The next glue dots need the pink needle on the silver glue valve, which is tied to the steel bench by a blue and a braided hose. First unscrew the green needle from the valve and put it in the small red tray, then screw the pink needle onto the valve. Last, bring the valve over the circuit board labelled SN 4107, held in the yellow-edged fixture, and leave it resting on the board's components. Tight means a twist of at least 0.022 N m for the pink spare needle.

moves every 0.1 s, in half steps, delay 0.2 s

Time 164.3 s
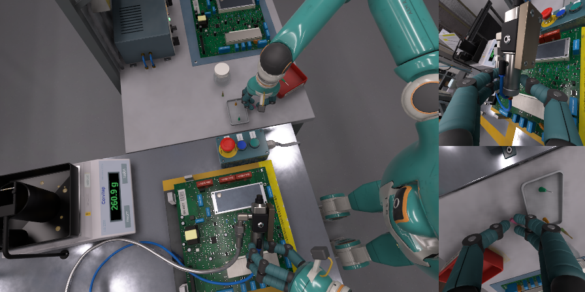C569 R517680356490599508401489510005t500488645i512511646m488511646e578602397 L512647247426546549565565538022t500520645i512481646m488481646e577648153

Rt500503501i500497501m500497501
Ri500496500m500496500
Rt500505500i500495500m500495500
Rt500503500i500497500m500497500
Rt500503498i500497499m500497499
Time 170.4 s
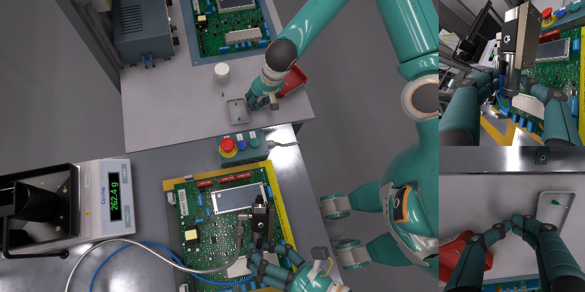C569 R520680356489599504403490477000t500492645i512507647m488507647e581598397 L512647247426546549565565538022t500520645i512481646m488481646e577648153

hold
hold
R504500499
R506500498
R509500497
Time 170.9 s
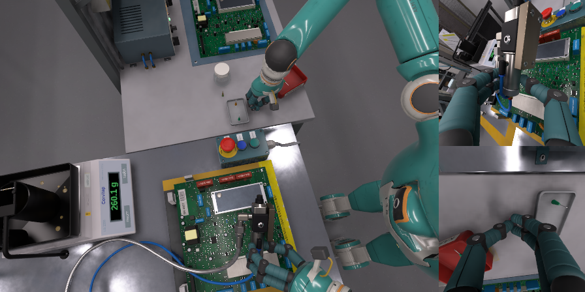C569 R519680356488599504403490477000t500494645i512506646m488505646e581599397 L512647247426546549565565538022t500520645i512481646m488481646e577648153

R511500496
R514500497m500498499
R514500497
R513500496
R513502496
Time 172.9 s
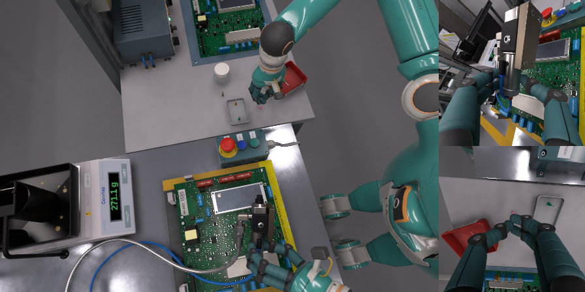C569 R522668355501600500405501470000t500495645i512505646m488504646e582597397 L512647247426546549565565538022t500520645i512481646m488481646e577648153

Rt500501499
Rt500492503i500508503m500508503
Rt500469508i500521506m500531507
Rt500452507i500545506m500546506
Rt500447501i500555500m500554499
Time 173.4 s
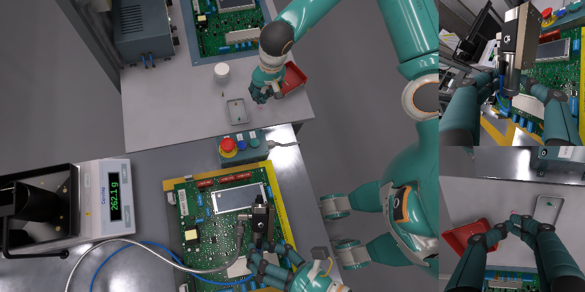C569 R522668355501600500405501469000t500494645i512505646m488505647e582597397 L512647247426546549565565538022t500520645i512481646m488481646e577648153

Rt500461495m500542495
Rt500475493i500526495m500529493
Rt500485494i500516495
Rt500491497
hold
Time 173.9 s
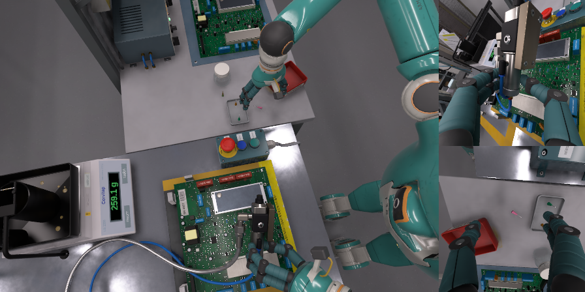C569 R522668355501600500405501469116t500432648i512564650m488568649e582597397 L512647247426546549565565538022t500520645i512481646m488481646e577648153

Rt500505500i500498499m500496500
Rt500513500i500488500m500488500
Rm500488500
R500500500t500510499i500489499m500489499
Rt500507500i500489500m500489500
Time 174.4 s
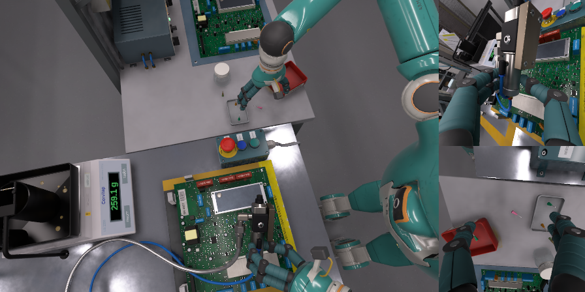C569 R522668355501600500405501469121t500430646i512568647m488568647e582597397 L512647247426546549565565538022t500520645i512481646m488481646e577648153

Rt500506500i500489500m500488500
R500502500t500506500i500488500m500488500
R498502501t500506499i500488497m500488497
R499500503t500507499i500488492m500488492
R501500502498498501500t500508500i500487487m500487486
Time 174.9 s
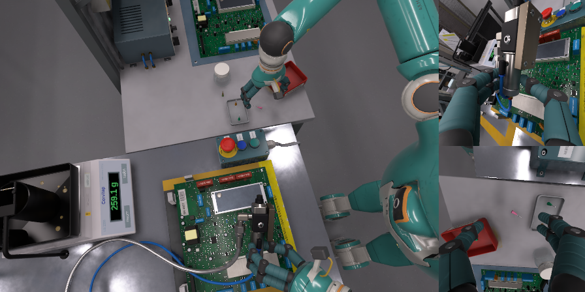C569 R522669355500600500405500469090t500443646i512550647m488550647e582597397 L512647247426546549565565538022t500520645i512481646m488481646e577648153

Rt500509498i500488487m500488487
R500500500t500510495i500489491m500489491
Rt500510491i500490496m500490496
Rt500511488i500491499m500490499
R501500502t500511489i500488500m500488500
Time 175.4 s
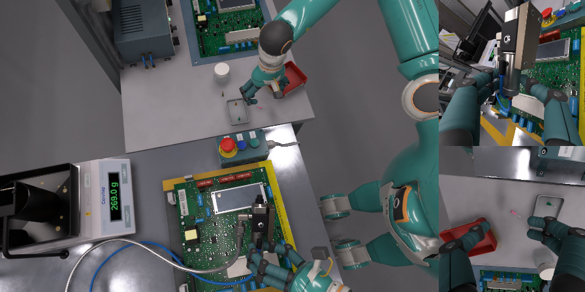C569 R522669355500600499405500469057t500456643i512530632m488530632e582597397 L512647247426546549565565538022t500520645i512481646m488481646e577648153

Rt500509493i500493500m500490500
R499502503t500507497i500495500m500495500
Rt500506499i500496500m500497500
R500500500500498500500t500505500
R500500500t500507500
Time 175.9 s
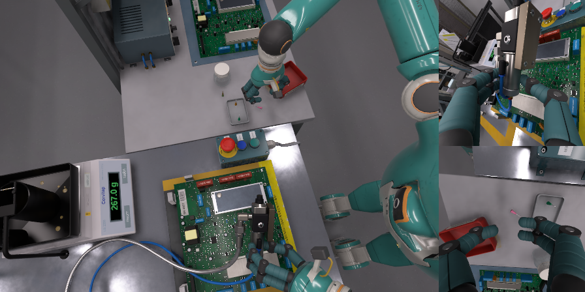C569 R522669356500600499405500469029t500471630i512518631m488516631e582597397 L512647247426546549565565538022t500520645i512481646m488481646e577648153

Rt500507500
Rt500506500
Rt500505500
R499500503t500501499i500499499m500498499
Rt500503498i500497498m500497498
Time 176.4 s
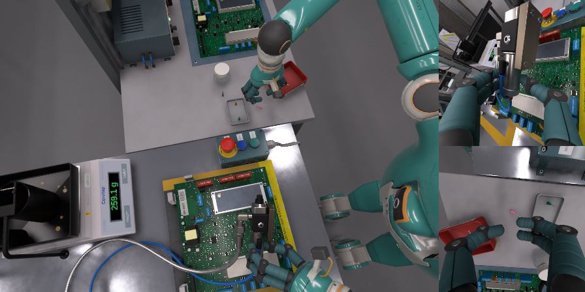C569 R521669356500600499405500468017t500480630i512515631m488515631e582597397 L512647247426546549565565538022t500520645i512481646m488481646e577648153

R500502500t500501499i500499499m500499499
R500502500t500502501i500501501m500501501
R500500500501498502500t500501501i500502501
R499500503
hold
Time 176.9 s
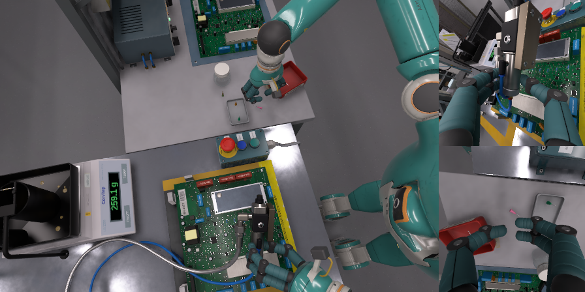C569 R521670356500600499405500468012t500484629i512513630m488513630e581598397 L512647247426546549565565538022t500520645i512481646m488481646e577648153

hold
hold
R500500500
hold
R498500501
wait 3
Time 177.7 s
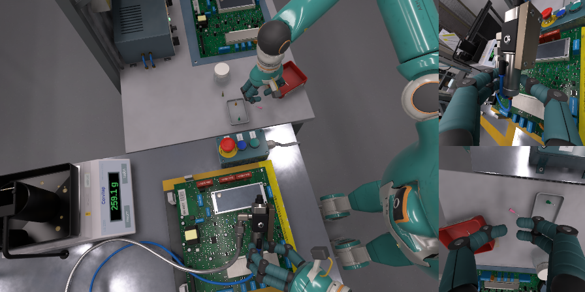C569 R521670356499600500406499467013t500484629i512515631m488514631e582597397 L512647247426546549565565538022t500520645i512481646m488481646e577648153

R501520497t500501499i500499499m500499499
R501542496t500505497i500496498m500496498
R501548497501502497500t500501500i500499500m500499500
R502542499t500505498i500496498m500496498
R502534499500500500500t500508496i500493497m500493497
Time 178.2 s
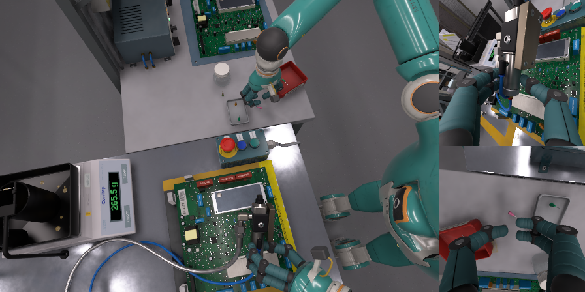C569 R520676356500600500406500467008t500487628i512513630m488512630e580599397 L512647247426546549565565538022t500520645i512481646m488481646e577648153

R502524499t500500501i500499500m500499500
R502514499t500502500i500498500m500498500
Rt500496504i500502503m500503503
Rm500502502
R500500500
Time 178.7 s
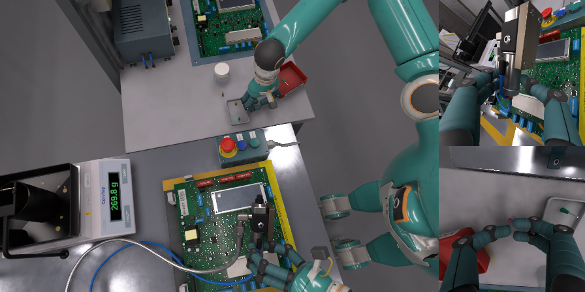C569 R520683356501600500405501467001t500490627i512509629m488509629e578603397 L512647247426546549565565538022t500520645i512481646m488481646e577648153

hold
hold
hold
R502504499
R502510499
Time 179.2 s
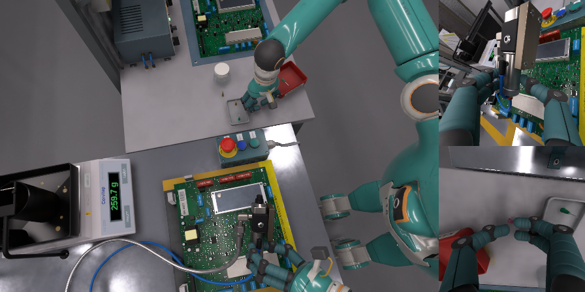C569 R520683356500600500405501468005t500488630i512510631m488511631e578603397 L512647247426546549565565538022t500520645i512481646m488481646e577648153

R500512500
R500510500
R500506500
hold
Ri500501500
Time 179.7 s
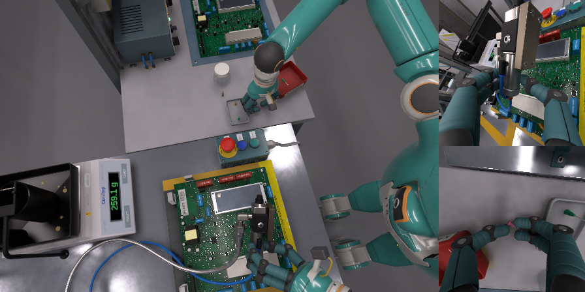C569 R520685356500600500405500468005t500488630i512510631m488511630e577604397 L512647247426546549565565538022t500520645i512481646m488481646e577648153

hold
Rt500504500i500496500m500496500
Rt500505500i500495500m500495500
hold
Rt500499500i500499500m500500501
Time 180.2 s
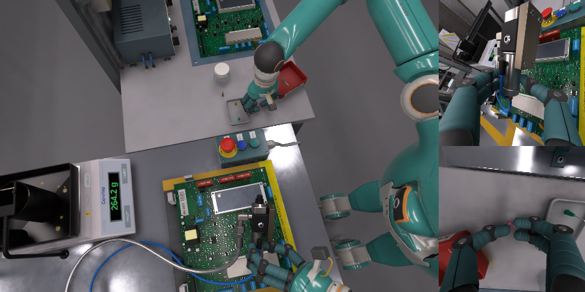C569 R520685356500600500405500468002t500490629i512509631m488509630e577604397 L512647247426546549565565538022t500520645i512481646m488481646e577648153

Rt500501499i500499499m500500499
Rt500502498i500498498m500499499
Ri500498499
hold
hold
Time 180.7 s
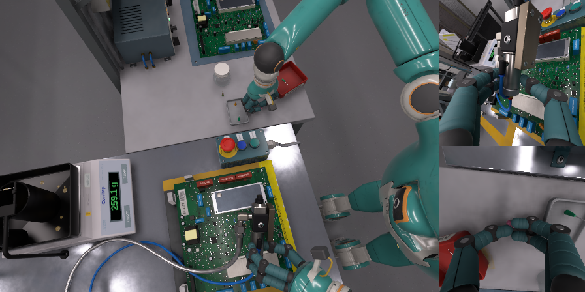C569 R520685356500600500405500468000t500492629i512507630m488506629e577604397 L512647247426546549565565538022t500520645i512481646m488481646e577648153

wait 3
R502498499
R502496499
R500492500
R500492500
R500494500
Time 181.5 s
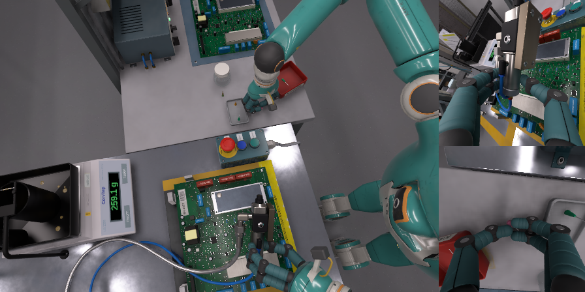C569 R521685356501600500405501468000t500492629i512507630m488505629e577604397 L512647247426546549565565538022t500520645i512481646m488481646e577648153

hold
hold
hold
hold
L497500499497492499500
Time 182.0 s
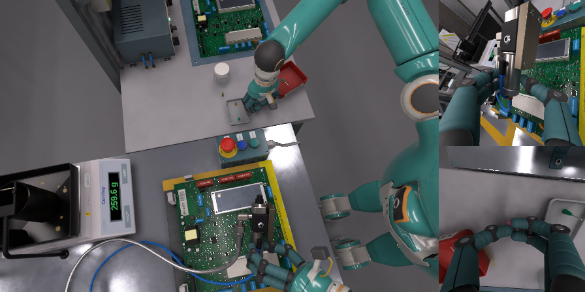C569 R521684356501600500405501467000t500492629i512507630m488505629e578603397 L512647247426546549565565538022t500520645i512481646m488481646e577648153

L493504498493486498500
L492504501492482496500
Ri500497499 L491504499490480495500
L491506499490480495500
L489508499490478495500
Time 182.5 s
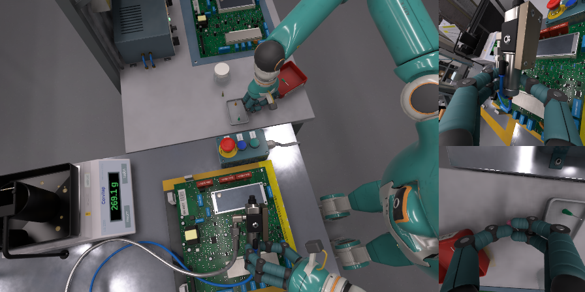C569 R520684356500600500405501468000t500492629i512507630m488505629e578603397 L510648246422550539563566541022t500520645i512481646m488481646e574648156

L489508499488478496500
Rm500499500 L489506499488478496500
L489506499490478495500
R500498500 L489506499491480497500
L491504499491482499500
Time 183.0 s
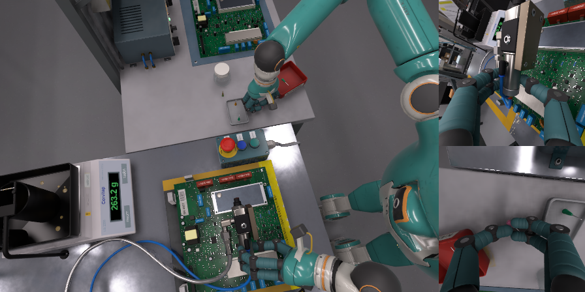C569 R520684356500600500405501468000t500492629i512507630m488505629e578603397 L507651246419557518558569544022t500520645i512481646m488481646e565645166

L495504497493486498500
L497500499497492497500
L500500500499494498500
L500498500
hold
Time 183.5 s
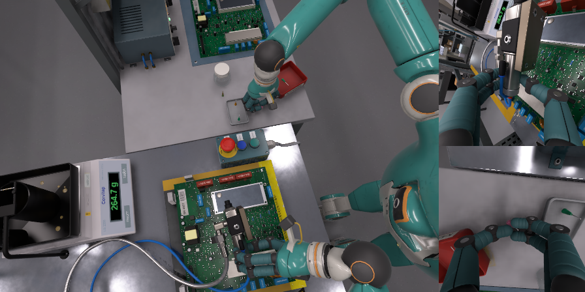C569 R520684356500600500405501468000t500492629i512507630m488505629e578603397 L505652245420559505554570546022t500520645i512481646m488480646e561643173

hold
hold
hold
hold
L501496497
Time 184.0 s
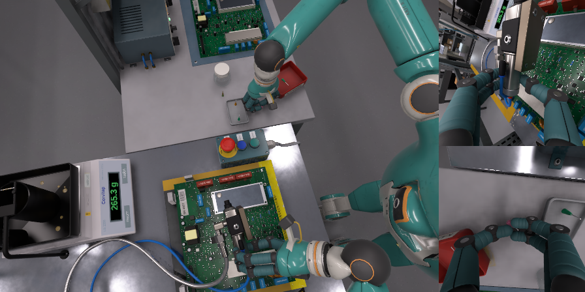C569 R520684356500600500405500468000t500492629i512507630m488505629e578603397 L505652245420559504554570546022t500520645i512481646m488480646e560643173

hold
hold
hold
R501474502
R501444502
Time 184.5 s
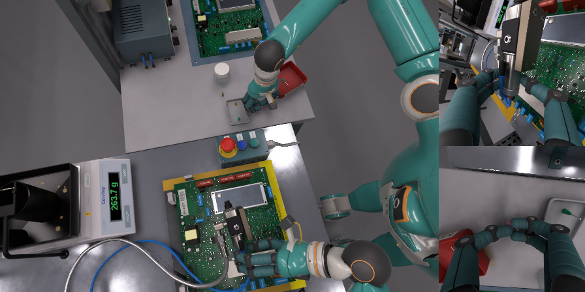C569 R520684356500600500405501468000t500492629i512507630m488505629e578603397 L505652245420559504554570546022t500520645i512481646m488480646e560643173

R500422500
R497412499
R494410494501502502500
R489412485501506504500
R480422466501510508500
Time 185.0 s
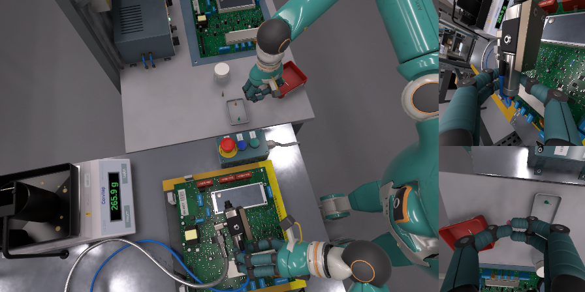C569 R520665356500600500405500468000t500492629i512507630m488505629e581598397 L505652245419559504554570546022t500520645i512481646m488480646e560643173

R470434449502514512500
R461454435501520516500e434544486
R456470426501522521500e424544475
R454480420501522521500e419544466
R454484418501522521500e417538454
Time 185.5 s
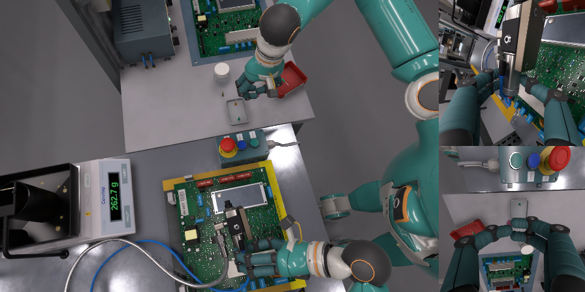C569 R514648345491600501403491479000t500492629i512506630m488505629e572603395 L505652245420559504554570546022t500520645i512481646m488480646e560643173

R454484420501524521500
R456484420501524521500
R456484420501522521500e434500436
R456486420501522523500e443478430
R456486418501524523500e449470429
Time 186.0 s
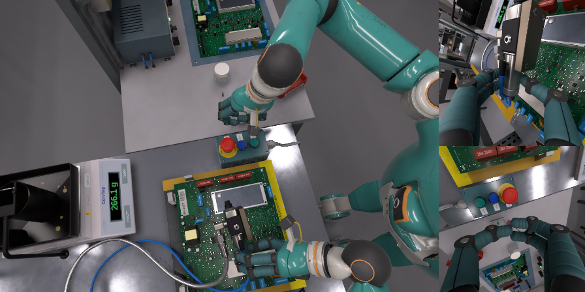C569 R501644323473596506404473500000t500492629i512506630m488505629e550613381 L505652245420559504554570546022t500520645i512481646m488480646e560643173

R456488420501522521500e453470423
R458486419501522521500e459468421
R465490419500520519500e464468417
R484502421500514513500e472478427
R503506427501506508500e478484435
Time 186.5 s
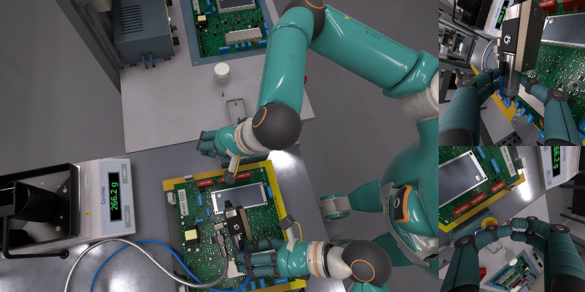C569 R488640301457589515413454520000t500492629i512506630m488505629e536605360 L505652245419559504554570546022t500520645i512481646m488480646e561643173

R513510445499502504500e488484451
R515510461e494486470
R510508480e499490484 Le498494501
R506506492
hold
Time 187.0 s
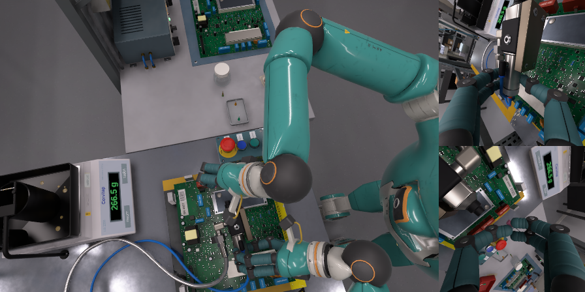C569 R488642284452586519418449526000t500492629i512506630m488505629e531600345 L505653245420559504554570546022t500520645i512481646m488480646e560643173

R501504497t500502500i500497498
hold
hold
hold
R506500498502504499500
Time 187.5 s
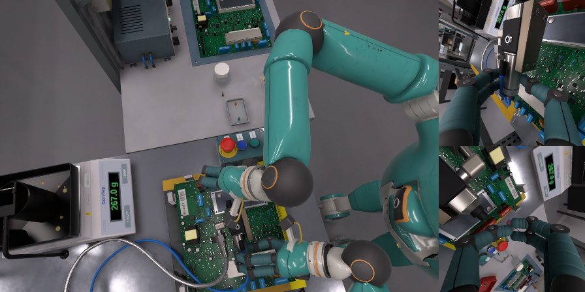C569 R488642283452586519418449526000t500493629i512507630m488505629e531600344 L505652245420559504554570546022t500520645i512482646m488480646e560643173

R509500497505506496500e501482483
R511498496506508494500e502476480
R513496496506512494500e500480475
R515500495506512494500e498484475
R515500493506512494500e500484475
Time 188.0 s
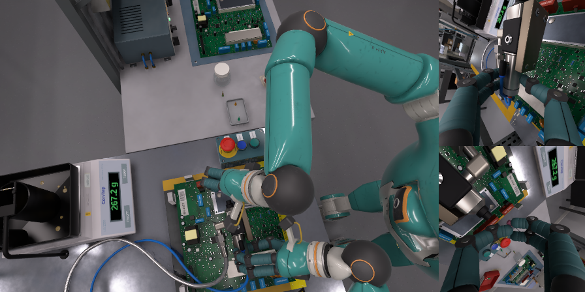C569 R490642282456587524418450529000t500493629i512507630m488505629e531597341 L505652245420559504554570546022t500520645i512482646m488480646e560643173

R516500491504512494500e498488475
R515502489505510496500e499488477
R509506491e501488483
R503502491e504484488 Le499498503
R502502493499500498500e504488492
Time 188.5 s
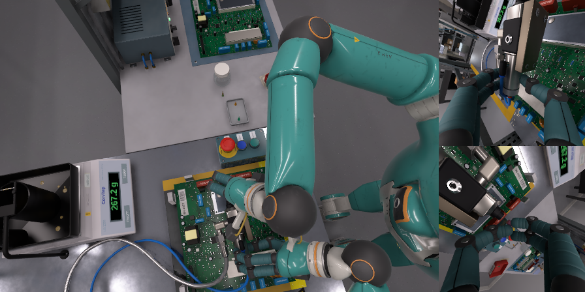C569 R494642280463587532419453534000t500493629i512507630m488505629e531593334 L505652245420559504554570546022t500520645i512482646m488480646e561642173

R501502497e505486496
Re505486496
hold
hold
hold
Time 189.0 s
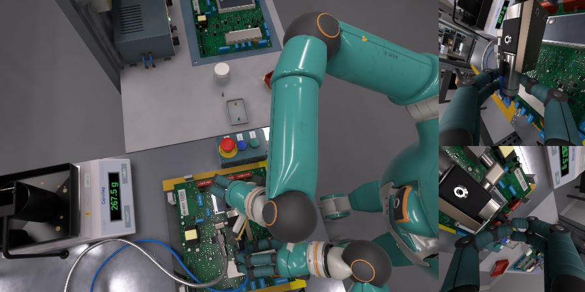C569 R495642279464587532419453535000t500493629i512507630m488505629e532589332 L505652245420559504554570546022t500520645i512482646m488480646e560642173

R502500499
hold
hold
hold
R502498499
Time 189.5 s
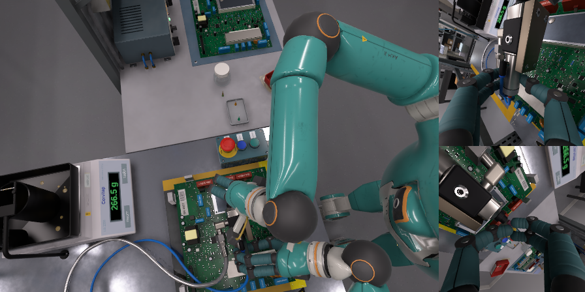C569 R495642279464588532419453535000t500493629i512507630m488505629e532589332 L505652245419559504554570546022t500520645i512482646m488480646e560643173

R503496497
R503498495
hold
R501500497
hold
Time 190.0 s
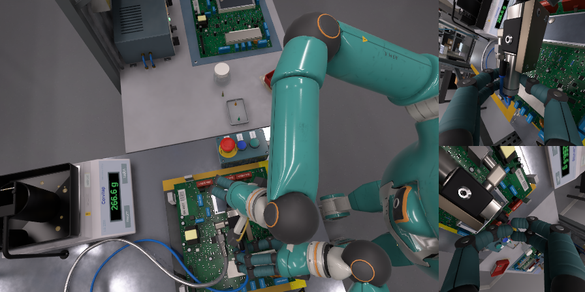C569 R495642278464588532419453535000t500493629i512507630m488505629e532589331 L505652245420559504554570546022t500520645i512482646m488480646e560643173

hold
hold
hold
hold
R502502499
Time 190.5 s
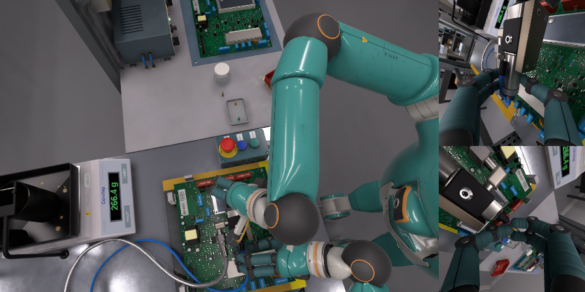C569 R495642278464588532419453535000t500493629i512507630m488505629e532589331 L505652245420559504554570546022t500520645i512482646m488480646e560643173

R501502497498500501500
hold
R500498500501502496500
R500498500503504491500e502492487
R499500498506506485500e503488478
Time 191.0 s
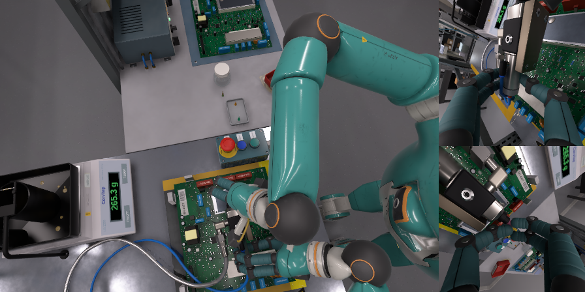C569 R495642277464588531419454535000t500493629i512507630m488505629e532589331 L505652245420559504554570546022t500520645i512482646m488480646e560643173

R499500498506506481500e504486475
R500500500504506482500t500501500
R498498501504506486500e504490480 Li500518493m500525488
R500500500503504491500
R500498500e504488488
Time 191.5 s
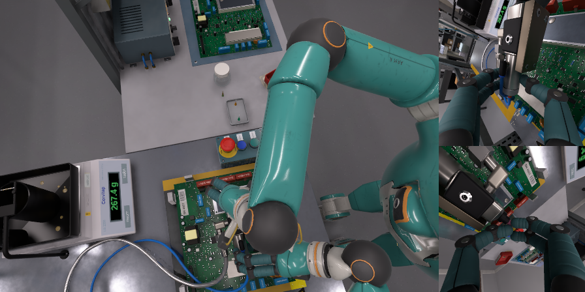C569 R496642277479591536414465538000t500493629i512507630m488505629e532587326 L505652245420559504554570546022t500520645i512482646m488480646e560642173

R500500500501500497500
hold
hold
hold
R500500500503504495500
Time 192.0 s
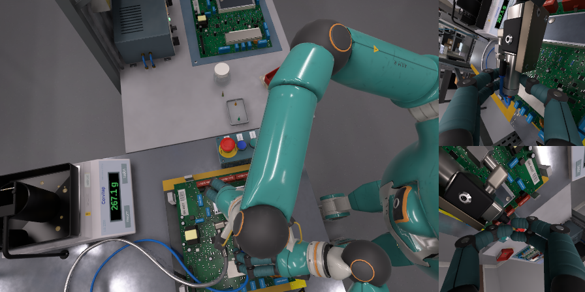C569 R495642277483591538413468538000t500493629i512507630m488505629e533585323 L505652245420559504554570546022t500520645i512482646m488480646e560643173

R500500500503506489500
R500500500505506484500e501500477
R498500501506506481500e504494469
R499498498505506484500
R500500500504504486500e503500476
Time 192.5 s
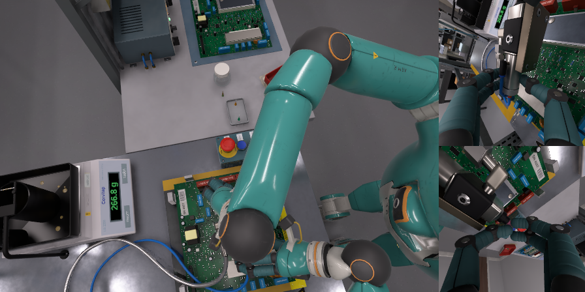C569 R496642277493591541412475541000t500493629i512507630m488505629e533586320 L505652245420559504554570546022t500520645i512482646m488480646e560642173

R500500500501504491500
R498498501501502497500e505492490
Re506488492
hold
hold
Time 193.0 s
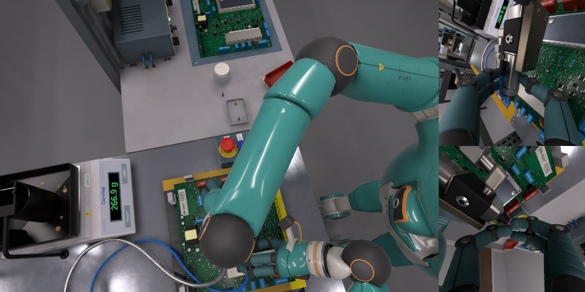C569 R496642277502590543411482543000t500493629i512507630m488505629e534585315 L505652245419559504554570546022t500520645i512482646m488480646e560643173

hold
hold
R501500502502504493500e499502485
R500500500504506486500
R497500499504506482500e499514466
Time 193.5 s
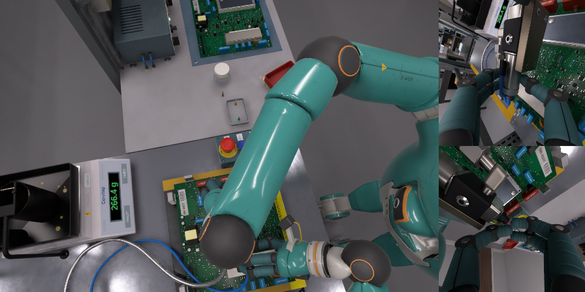C569 R496642277502590543411482543000t500493629i512507630m488505629e534584314 L505652245420559504554570546022t500520645i512482646m488480646e560642173

R498500501505506484500
R500498500503504491500
hold
Re505492496
R501498502
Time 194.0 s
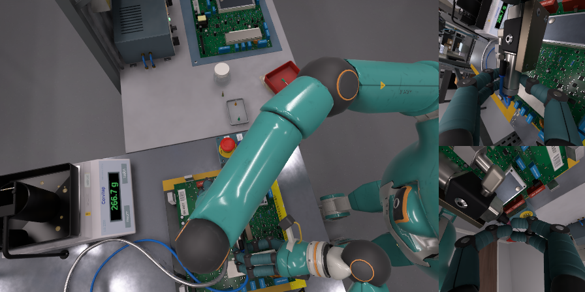C569 R496642277516588545412492547000t500492630i512507630m488505629e534587307 L505652245420559504554570546022t500520645i512482646m488480646e560642173

R501498502e503492497
R499500504e503492495
Ri500498499e503492497
Rt500502499i500497499
Ri500498499
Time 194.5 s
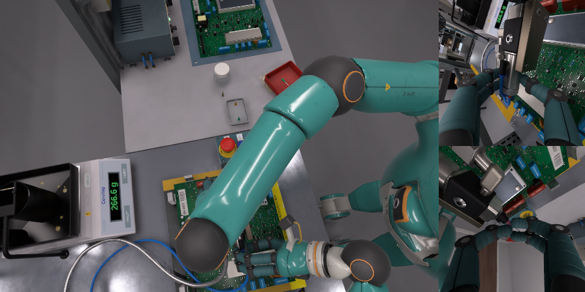C569 R496642278516588545412492547000t500492630i512506630m488505629e535586306 L505652245420559504554570546022t500520645i512482646m488480646e560643173

hold
R500500500i500499499
hold
hold
R499498504
